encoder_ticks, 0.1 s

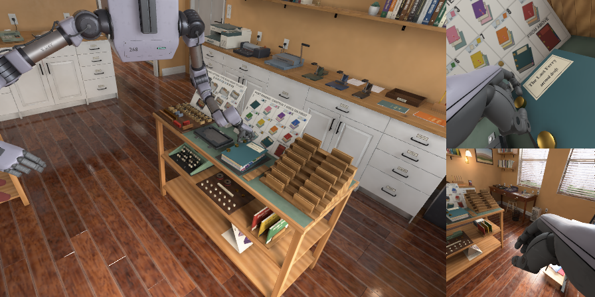R joints 5 65 81 117 -77 -41, 420 -479 307, -19 49 -85, 81 57 15, 14, tips 15 32 125, 22 62 125, 5 61 126, -11 40 66, -27 37 60. L joints -24 17 95 -21 -76 104, 248 477 49, 2 -1 -100, 2 -100 1, 14, tips 16 -26 108, 23 -67 108, 5 -44 73, -11 -40 65, -27 -38 59. Torso joints 628. Base. Camera 1257 -332 867, -69 45 -56, 50 86 8
2102,2787,2969,3381,1170,1586,14,15,32,125,22,62,125,5,61,126,-11,40,66,-27,37,60,1778,2243,3126,1807,1187,3237,14,16,-26,108,23,-67,108,5,-44,73,-11,-40,65,-27,-38,59,628,0,0,2048

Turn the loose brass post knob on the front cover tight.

2103,2787,2969,3381,1169,1586,14,15,32,125,22,62,126,5,61,126,-12,40,66,-27,37,60,1861,2223,3074,1837,1025,3388,11,16,-29,107,23,-62,108,5,-44,74,-11,-41,65,-27,-37,59,628,0,0,2048
